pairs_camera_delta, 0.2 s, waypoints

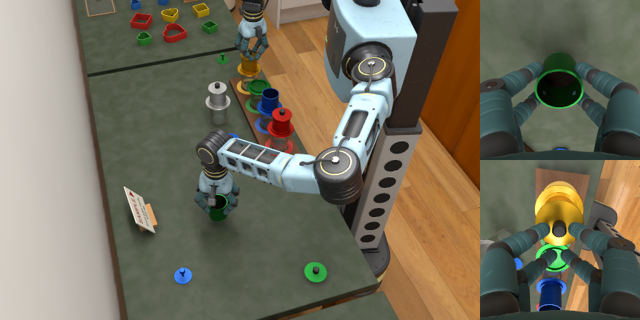R 39 -344 1596, 0 67 75, 91 -30 27, 19, tips 19 -18 130, 19 17 130, -19 8 131, -19 -11 131. L -60 118 1311, 0 67 74, -99 -8 7, 33, tips 19 24 130, 19 -25 131, -19 -25 131, -19 24 131. Base. Camera 1128, 0 -67 -74

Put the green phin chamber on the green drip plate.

R: position x=-10 y=-28 z=-16 rotation rx=-0.1 ry=+0.3 rz=+0.4 grip=+10 thumb thumb_x=+0 thumb_y=-4 thumb_z=+0 index index_x=+0 index_y=+6 index_z=+0 middle middle_x=+0 middle_y=+14 middle_z=+0 ring ring_x=+0 ring_y=-11 ring_z=+0 | L: position x=+0 y=-102 z=+51 rotation rx=+0.0 ry=+0.3 rz=+0.2 grip=-15 thumb thumb_x=+0 thumb_y=-12 thumb_z=-3 index index_x=+0 index_y=+20 index_z=-6 middle middle_x=+0 middle_y=+20 middle_z=-6 ring ring_x=+0 ring_y=-18 ring_z=-6 | base forward=+0 left=+0 turn_left=+0.0
